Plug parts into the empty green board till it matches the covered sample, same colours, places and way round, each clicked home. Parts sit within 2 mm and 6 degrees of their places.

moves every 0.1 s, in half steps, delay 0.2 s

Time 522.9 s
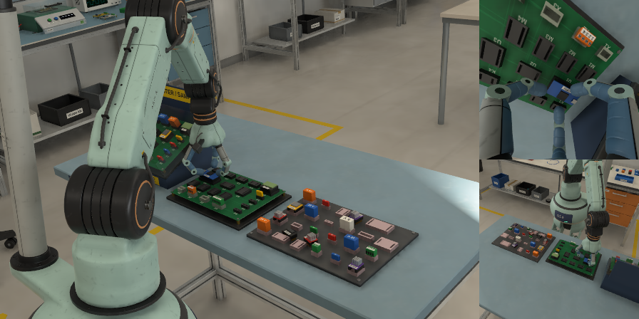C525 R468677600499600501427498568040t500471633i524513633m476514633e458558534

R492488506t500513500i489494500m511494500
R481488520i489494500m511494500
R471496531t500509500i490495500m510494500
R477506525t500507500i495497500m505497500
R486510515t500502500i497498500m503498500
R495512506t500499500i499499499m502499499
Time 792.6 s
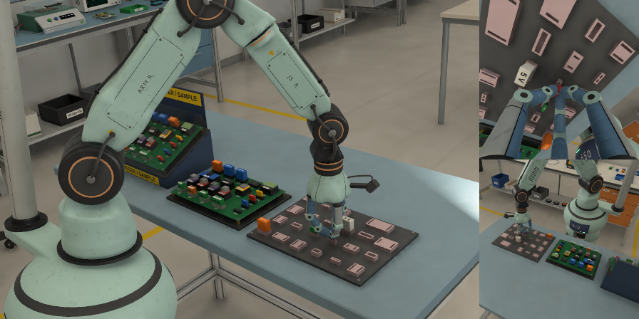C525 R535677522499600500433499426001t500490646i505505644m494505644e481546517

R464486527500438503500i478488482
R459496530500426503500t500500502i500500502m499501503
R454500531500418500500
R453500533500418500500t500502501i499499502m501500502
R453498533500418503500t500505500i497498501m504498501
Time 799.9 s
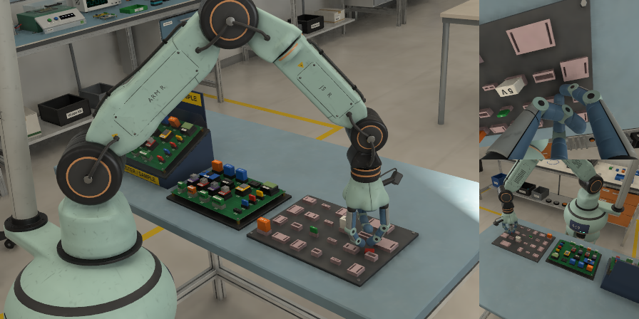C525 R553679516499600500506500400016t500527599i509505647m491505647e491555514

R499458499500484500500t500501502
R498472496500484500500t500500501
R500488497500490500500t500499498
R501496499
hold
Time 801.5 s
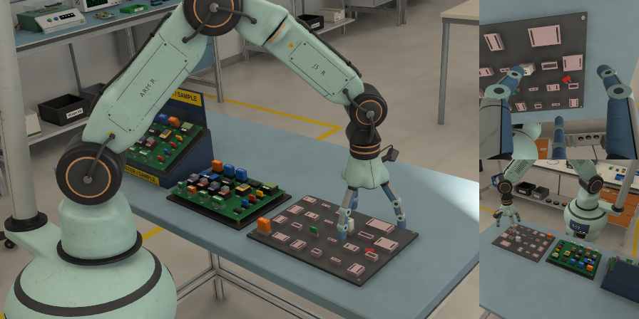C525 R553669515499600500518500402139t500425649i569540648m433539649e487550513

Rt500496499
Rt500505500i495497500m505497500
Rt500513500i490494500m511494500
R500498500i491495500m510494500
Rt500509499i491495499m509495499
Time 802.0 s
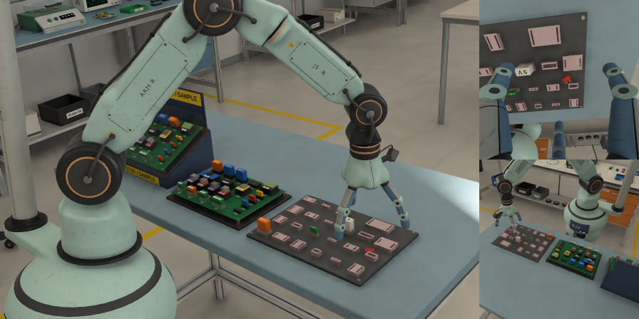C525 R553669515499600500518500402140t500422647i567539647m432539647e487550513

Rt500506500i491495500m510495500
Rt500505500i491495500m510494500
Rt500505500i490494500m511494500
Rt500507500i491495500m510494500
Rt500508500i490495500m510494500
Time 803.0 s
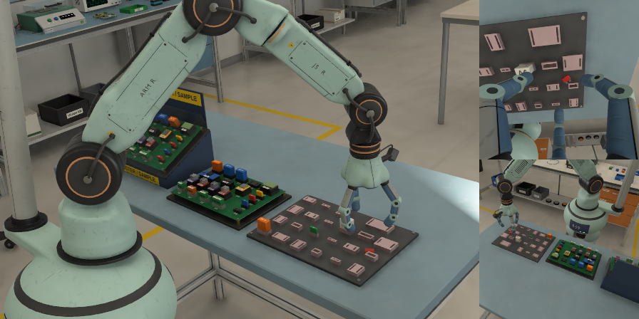C525 R553668515499600500518500402073t500448647i536521644m466520642e486550513

Rt500512490i491495494m505497497
Rt500512488i497499498m505497499
Rt500512491i496498500
Rt500509495m502499500
Rt500507498
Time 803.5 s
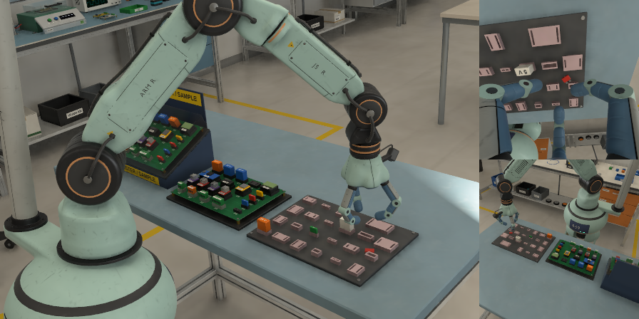C525 R553668515499600500518500402042t500467635i524514632m478513632e486550513

Rt500497503i496497498m505497498
Rt500494502i499500500m500500501
Rt500503499i499500500m500500501
Ri501501501m498501501
hold
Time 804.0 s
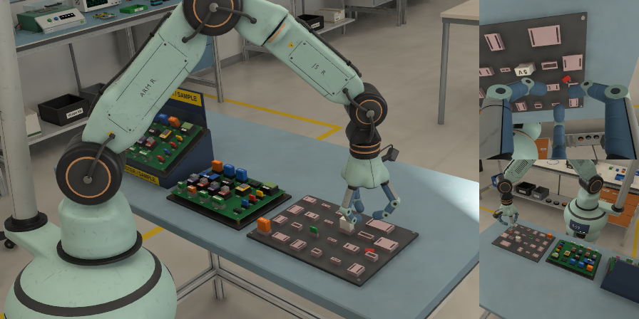C525 R553668515499600500518500402035t500469635i520512632m480511632e486550513

Rt500501500
Ri501500500
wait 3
R500500492500498500500
R499500483
R501502479500498500500
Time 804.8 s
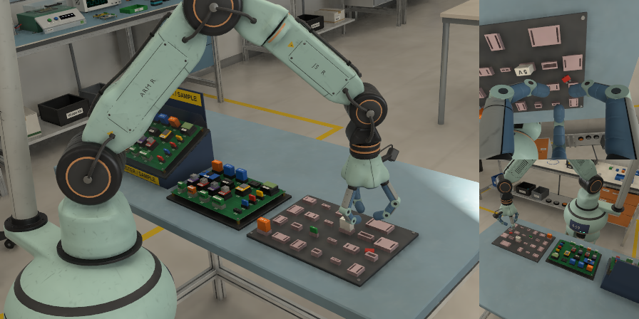C525 R553668515499600500518500402033t500475633i521512633m479512633e486550513

R501506479
R501516487
R500528497
R500542500
R500548500
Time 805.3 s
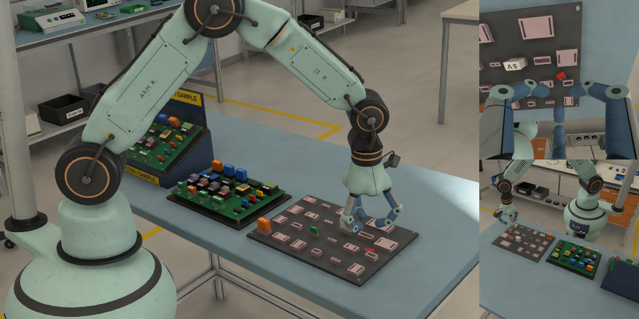C525 R553672511499600500519500402033t500475633i521512633m479512633e488551511

R501538501
R501522501
R500510500
hold
hold
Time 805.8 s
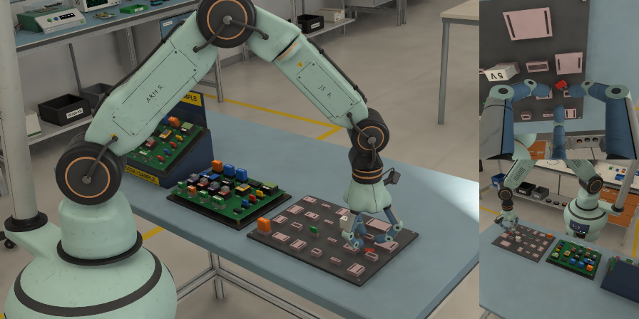C525 R553680511499600500519500402033t500475633i521512633m479512633e492556511

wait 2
R500504500
R501510501
R501518501
R501522501
R500522500
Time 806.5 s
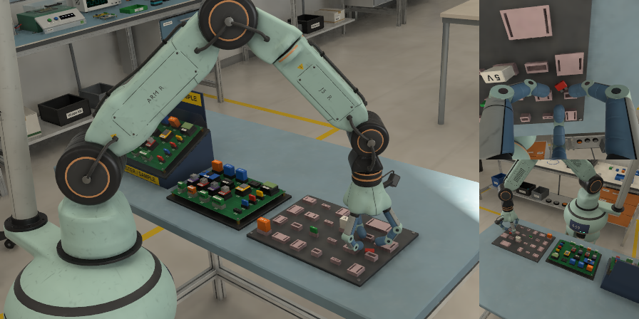C525 R553682511499600500519500402033t500475633i521512633m479512633e493557511

R500518500
R500514500
R500508500
R500504500
hold
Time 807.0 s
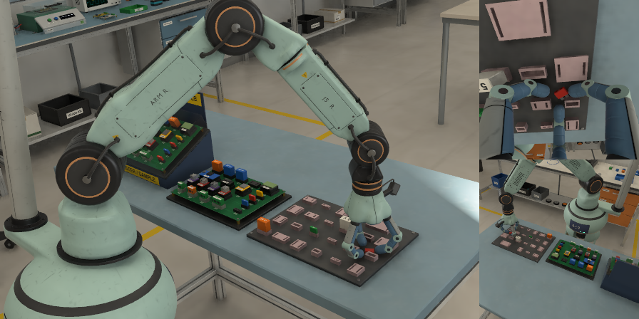C525 R553687511499600500519500402033t500475633i521512633m479512633e495559512

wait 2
R500502500t500505500i495497500m505497500
hold
Rt500505500m505497500
Rt500504500i495497500m505497500
Rt500503500i495497500m505497500
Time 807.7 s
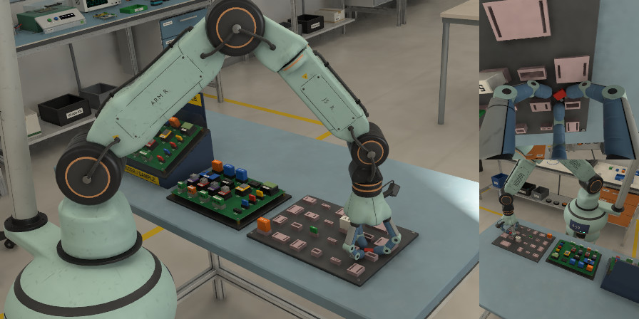C525 R553687511499600500519500402023t500480633i517510633m484509633e496560512

Rt500504500i495497500m505497500
Rt500504500i500500499m500500499
Rt500501498i497499497m503498497
Rt500502497i494497495m506497495
Ri495497497m506496496
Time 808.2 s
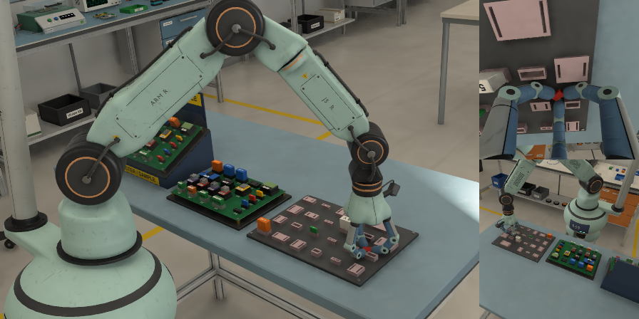C525 R553687511499600500519500402016t500484633i514508633m486508633e495560512

R500498500m505497497
R500496500
R500492500
R500488500t500501499
R500484500
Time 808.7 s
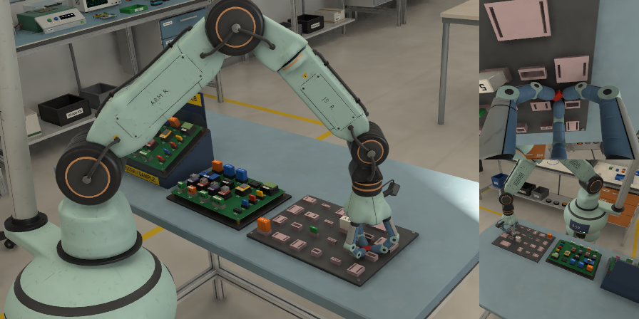C525 R553686511499600500519500402015t500484632i513507632m487507633e495559512

R500482500
R500482500
R500484500
hold
hold
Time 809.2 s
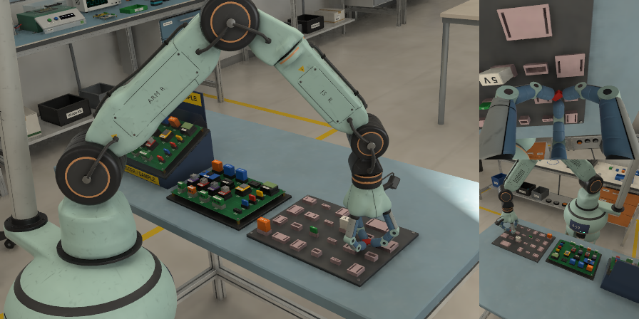C525 R553682511499600500519500402015t500483632i513507632m487507633e493557511

R500500500i496499499m506498496
hold
hold
R500498497500490500500
R501498496500478500500t500502500
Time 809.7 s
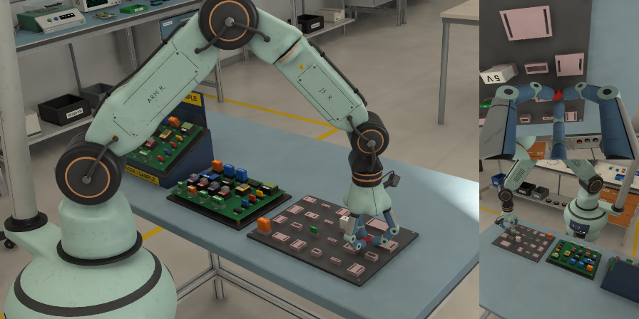C525 R553681511499600500519500402015t500483632i513507632m487507633e493556511

R503496491500460500500
R505496489500442500500
R507496484500426500500m506497496
R507500484500420500500
R507502484500424500500
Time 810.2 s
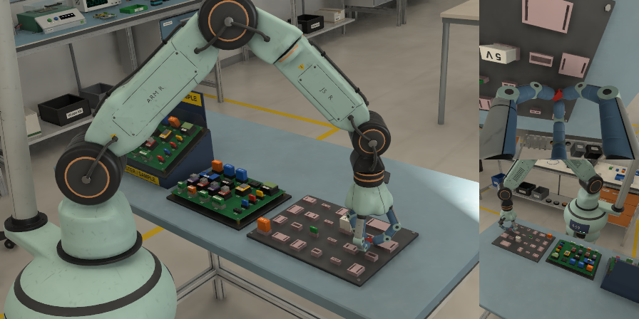C525 R554680508499600500559500419015t500483632i513507633m487507633e493556510

R504502487500434500500
R503502491500452500500
R501502493500472500500
R501502496499488501500
R500502500499496501500
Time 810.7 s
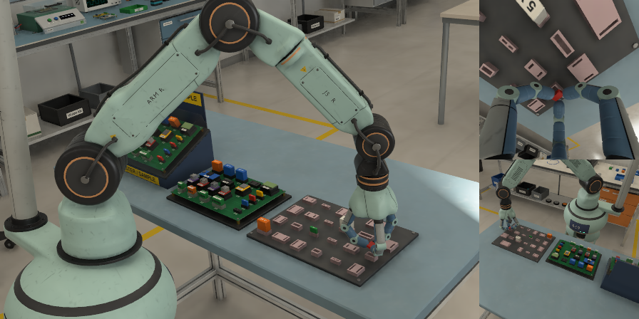C525 R555681505499600500592500461015t500483632i513507633m487507633e494557509

hold
R500500500
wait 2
R500502500501500499500
R499506501
R499510501
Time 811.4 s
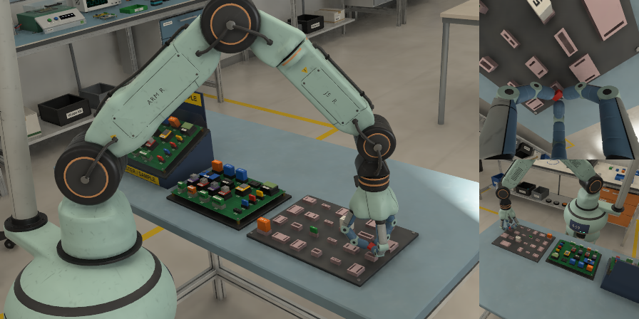C525 R555681505499600500593501462015t500483632i513507633m487507633e494557509

R500510500
R500508500
R500504500
R500502500
hold
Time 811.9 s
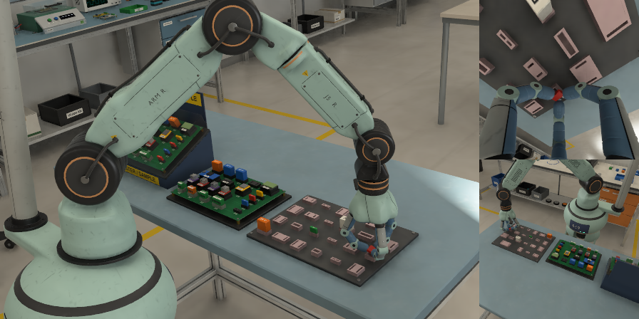C525 R555683505499600500593501462015t500483632i513507633m487507633e495558509

hold
Rt500501499i496500498m505497496
Rt500501500i499500500m502499499
Rt500499500i501500500m499501500
Rt500497500i503501500m497502500
Rt500494500i505503500m495503500
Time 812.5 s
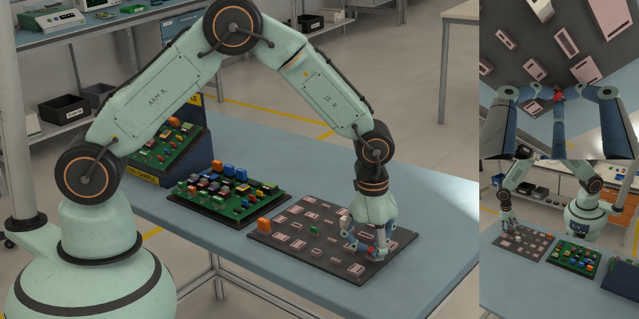C525 R555684505499600500593501462016t500483633i514508633m486507633e495558509

Ri505503500m494504500
Rt500498500m496502500
hold
Ri501501500
hold
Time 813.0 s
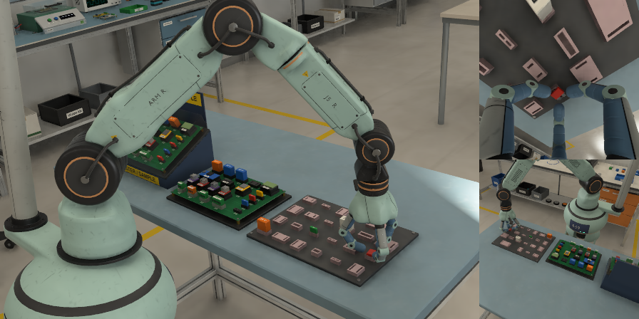C525 R555684505499600500593501462029t500478632i520511633m480511633e495558509

R500498500
R500492500
R500484500
R500474500
R500466500
R500464500
R500468500
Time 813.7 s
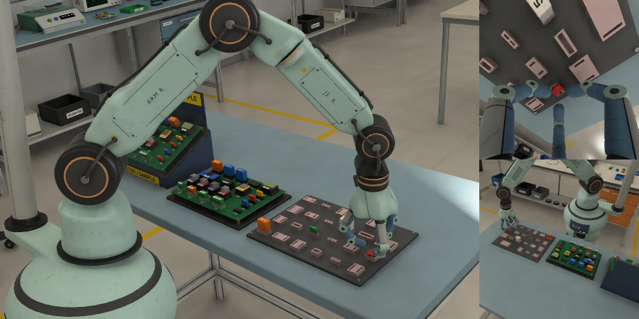C525 R555679505500600500593500462029t500478632i520511633m480511633e492555509

R500480500
hold
R500500500
hold
hold
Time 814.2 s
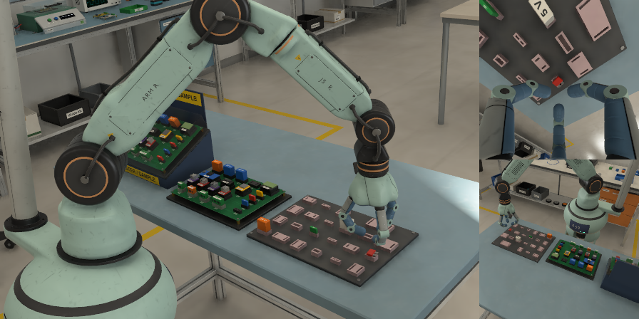C525 R555673505499600500593500462029t500478633i520511633m480511633e490553508

Rt500502502i498499501m502499501
hold
Rt500505499
Rt500505498i498499500m502499500
Rt500505498i498499500m502499500
Rt500505498i498499501m502499501
Rt500505498
Rt500505498i498499501m502499501
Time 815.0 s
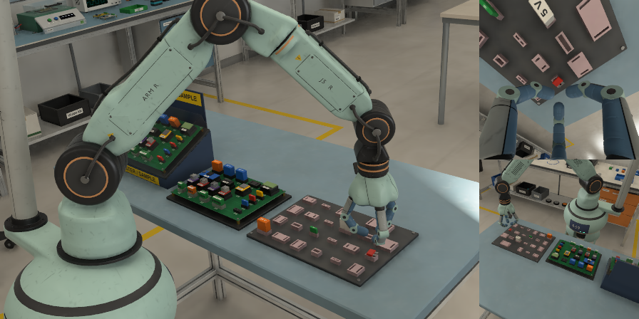C525 R555674505499600500593501462020t500485632i517509634m483509634e490553508

Rt500505498
Rt500505498m502499501
Rt500505498i498499501
Rt500505497m502499500
Rt500505497m502499500
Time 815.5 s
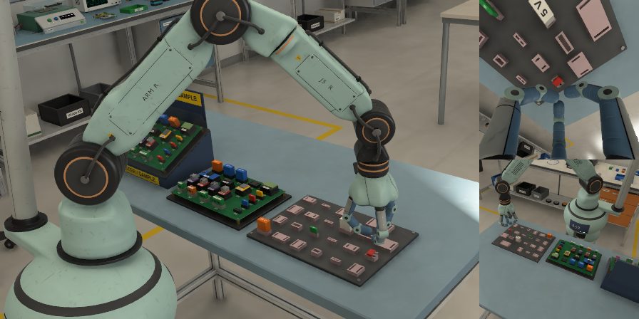C525 R555674505499600500593501462011t500493629i515508635m485508636e490553508

Rt500504497i499500501m501500501
Rt500504497i500500501
Rt500504497m499501501
Rt500504497i501500501m499501501
Rt500504497
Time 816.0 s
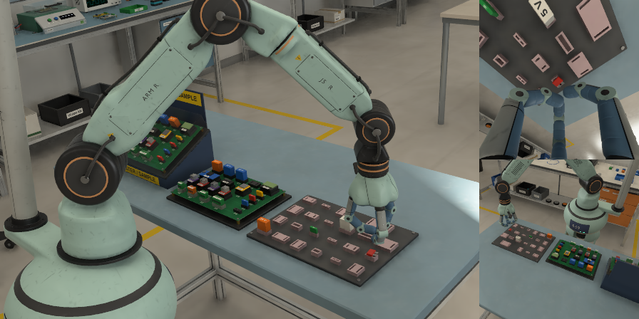C525 R555674505499600500593501462005t500500624i514508637m487508637e490553508

Rt500504497m499500501
Rt500504497i501501501m499500501
Rt500504497
Rt500504496m499501501
Rt500504496i501500501
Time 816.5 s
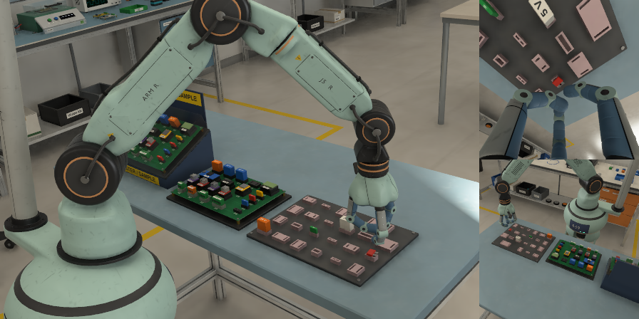C525 R555674505499600500593501462010t500506619i515508638m485508638e490553508

Rt500504496
Rt500504496m499500501
Rt500505496i501501502m499500502
R499498501497502497500t500505496
R496496502493506490500t500505496m499501502
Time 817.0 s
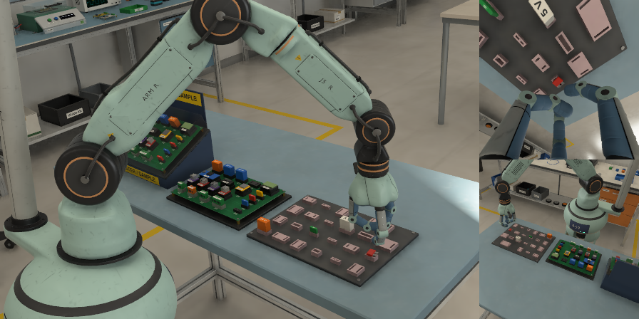C525 R555674505499600500593501462016t500513613i516509639m484509639e490553508

R494496503487510482500t500504496i501501502m499501502
R492498506481514477500t500504496m498501502
R489500506478518471500t500504496i502501502m498501502
R490500507476518467500t500504497m498501502
R490504507479516467500t500504498i502501502m498501502
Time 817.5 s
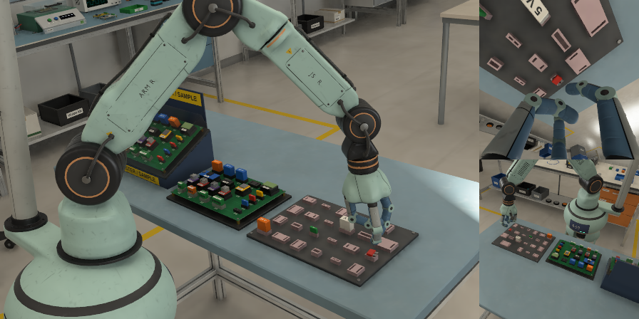C525 R554673506513598488588483455025t500520607i518510642m482510642e484548513

R492510509481516468500t500504498m498501501
R492516509482516469500t500504499i502501502m498501502
R493526507485514469500t500504499
R495536506485512469500t500503498i502501501m498501501
R497534506489508476500t500501499i502501502m499501501
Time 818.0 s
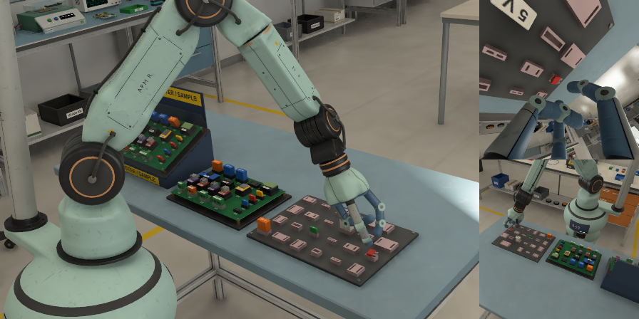C525 R552676507537587466571450450034t500526604i521512645m479512645e483549522

R499524504494506483500i502501501
R499512501t500500499
R500504500498500496500
R500500500
Rt500500501
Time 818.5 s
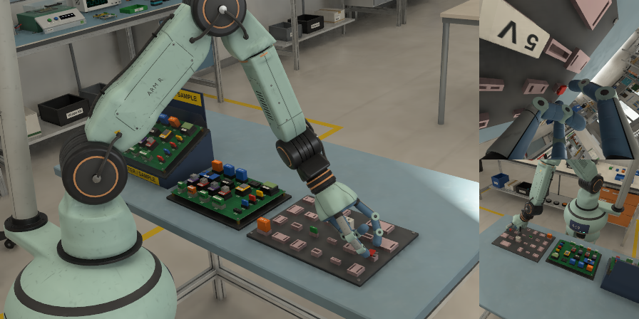C525 R551682508547577458559437450038t500528602i523513646m477513647e486554527

hold
hold
R500500497504502507500
R501502496509502511500t500500499
R503504497507500510500
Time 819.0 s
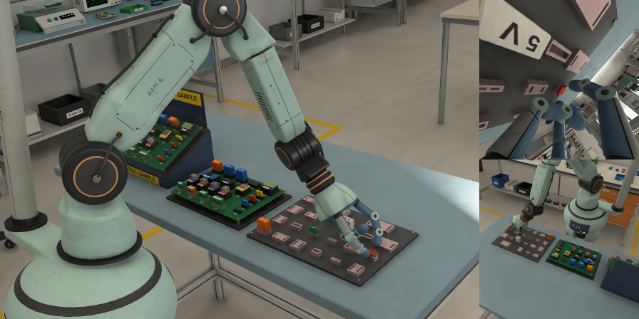C525 R551682507546578459560438449038t500528603i523513646m477513647e486554526

R501506499504500507500
R500508500t500500501
R500508500t500500501
R500506500
R500504500
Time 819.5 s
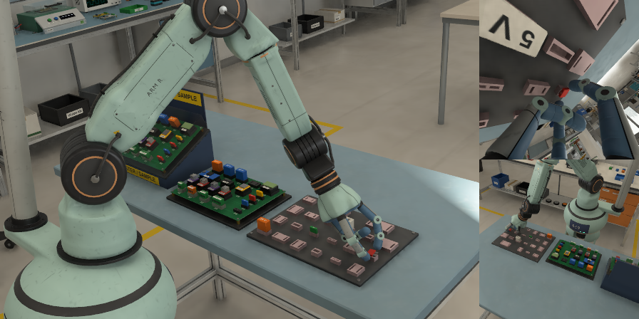C525 R551684507542582462563443447038t500529603i523513646m477513647e487554525

Rt500500499
hold
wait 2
Rt500500501
hold
hold
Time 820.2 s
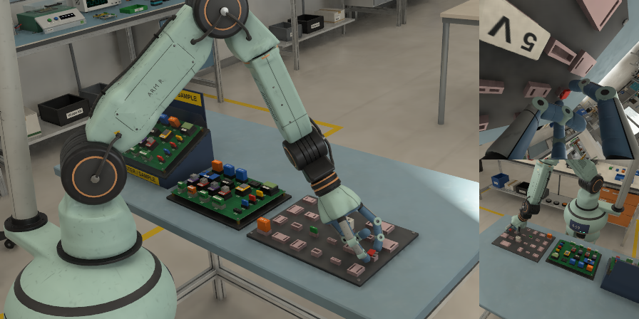C525 R551684507542582462563443447038t500529602i523513646m477513647e487554525

R501502499500494500500t500500499
R503502497500488500500
hold
R500500497500496500500t500500501
hold
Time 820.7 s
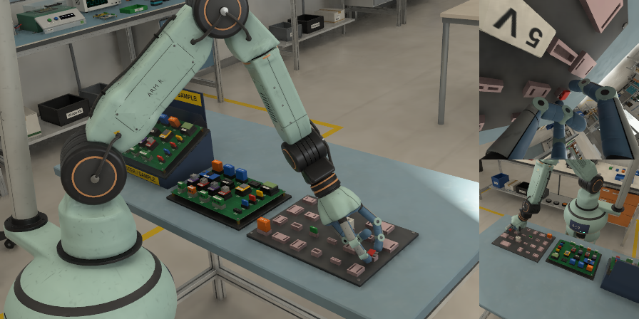C525 R552684507544582464565443450038t500529602i523513646m477513647e487554524

hold
Ri497499501m503499501
Rt500500499
Rm502498501
Ri498498501m502498501
